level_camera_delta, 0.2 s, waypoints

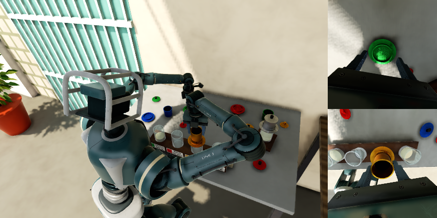R 62 771 660, 0 100 0, 96 0 -28, 57. L 54 915 1013, 0 100 0, 11 0 -99, 83. Base. Camera 964, -9 67 74, 99 13 0

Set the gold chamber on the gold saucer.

R500512499500500499494 L500507500499500500519 B500500500
